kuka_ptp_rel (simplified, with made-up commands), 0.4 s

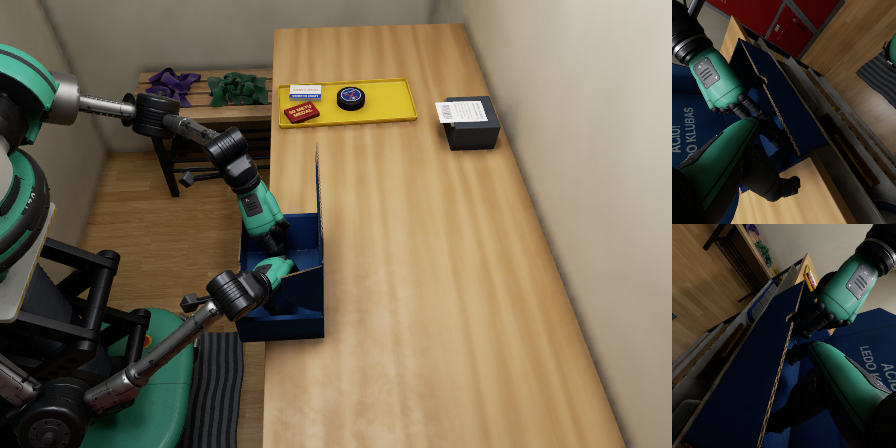R joints 41 26 -25 97 60 -76 -61, 565 -100 877, 39 0 -92, 8 100 3, 92, tips 15 -7 124, 24 100 125, 6 100 126, -10 40 66, -21 39 59. L joints 60 24 -50 99 49 -87 -36, 538 47 902, 32 35 -88, -17 94 30, 52, tips 15 -15 124, 24 -80 125, 7 -84 125, -10 -41 66, -22 -39 60. Torso joints 230. Base. Camera 635 -650 1775, 3 63 -78, 100 -5 0

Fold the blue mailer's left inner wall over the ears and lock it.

R: GRIP(76.2)
L: PTP_REL {A1 1.21, A2 -0.93, A3 -0.84, A4 -2.64, A5 1.29, A6 -0.01, A7 -4.53}
L: GRIP(46.1)
L: SET_thumb({thumb_x 0.1, thumb_y -5.4, thumb_z 0.1})
